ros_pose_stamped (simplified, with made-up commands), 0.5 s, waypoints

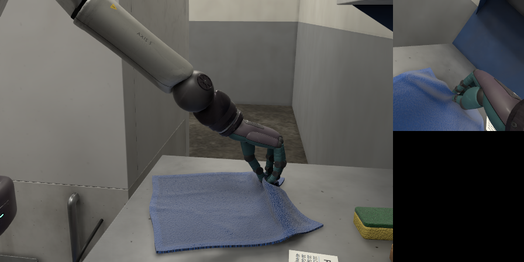R 580 350 62, 19 6 -98, 94 28 20, 0, tips 16 38 125, 22 53 126, 2 49 125, -13 47 121, -28 49 110. Camera 565 -417 375, -16 95 -28, 99 17 0
pose: {position: {x: 0.5804, y: 0.3499, z: 0.0616}, orientation: {x: 0.596, y: 0.796, z: 0.082, w: 0.060}}
gripper: {position: 0.0000}
thumb: {thumb_x: 0.0156, thumb_y: 0.0381, thumb_z: 0.1248}
index: {index_x: 0.0223, index_y: 0.0530, index_z: 0.1265}
middle: {middle_x: 0.0017, middle_y: 0.0492, middle_z: 0.1249}
ring: {ring_x: -0.0125, ring_y: 0.0466, ring_z: 0.1212}
little: {little_x: -0.0277, little_y: 0.0489, little_z: 0.1096}

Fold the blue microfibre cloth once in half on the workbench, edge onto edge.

pose: {position: {x: 0.5043, y: 0.3273, z: 0.0671}, orientation: {x: 0.585, y: 0.783, z: 0.171, w: 0.124}}
thumb: {thumb_x: 0.0206, thumb_y: 0.0811, thumb_z: 0.1008}
index: {index_x: 0.0183, index_y: 0.0250, index_z: 0.1125}
middle: {middle_x: 0.0047, middle_y: 0.0390, middle_z: 0.1193}
ring: {ring_x: -0.0125, ring_y: 0.0464, ring_z: 0.1211}
little: {little_x: -0.0275, little_y: 0.0496, little_z: 0.1095}
